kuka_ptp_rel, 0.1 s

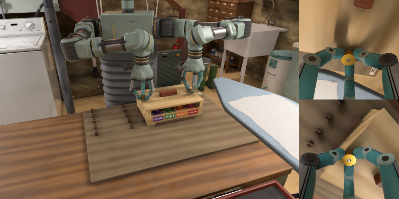R joints 88 -1 -83 90 -134 120 109, 436 100 111, 0 0 -100, -51 86 0, 18, tips 0 -17 146, 15 8 146, -16 9 146. L joints 101 70 -98 132 -120 108 -91, 353 323 112, 0 0 -100, -46 -89 0, 18, tips 0 17 146, 15 -9 146, -15 -8 146. Torso joints 382. Base. Camera 1283 168 549, -88 -4 -47, -4 100 -1

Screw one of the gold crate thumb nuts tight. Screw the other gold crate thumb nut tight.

R: PTP_REL {A1 -1.62, A2 -0.21, A3 1.93, A4 0.10, A5 -3.66, A6 3.18, A7 9.54}
R: GRIP(3.9)
L: PTP_REL {A1 1.63, A2 -0.27, A3 -2.08, A4 -0.03, A5 0.46, A6 -0.84, A7 -11.28}
L: GRIP(3.4)
